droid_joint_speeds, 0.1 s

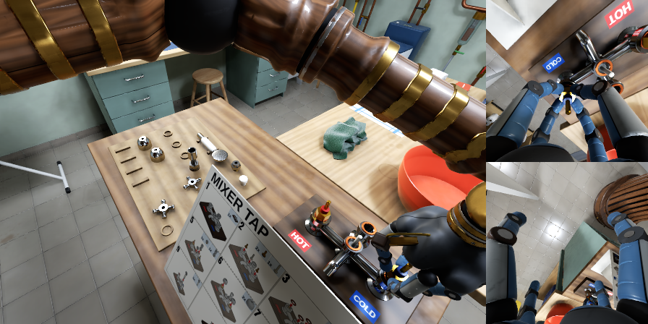R joints -37 104 81 117 74 92 8, 558 -416 323, 0 0 -100, 0 100 0, 195, tips 0 -110 179, 109 0 179, 0 109 179, -109 0 179. L joints 18 97 -111 74 -77 72 166, 798 50 114, 0 0 -100, -39 92 0, 23, tips 0 22 178, 23 1 179, 0 -21 178, -23 1 178. Torso joints 354. Base. Camera 439 43 569, 32 62 -71, 91 -41 4

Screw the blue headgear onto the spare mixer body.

[0.00, 0.00, 0.00, 0.00, 0.00, 0.00, 0.00, 0.00, 0.000, 0.000, 0.000, 0.000, 0.000, 0.000, 0.000, 0.000, 0.000, 0.000, 0.000, 0.000, 0.00, -0.02, -0.01, -0.02, -0.01, -0.01, -0.01, 0.96, 0.000, 0.000, 0.000, 0.000, 0.000, 0.000, 0.000, 0.000, 0.000, 0.000, 0.000, 0.000, 0.000, 0.000, 0.000, 0.00]
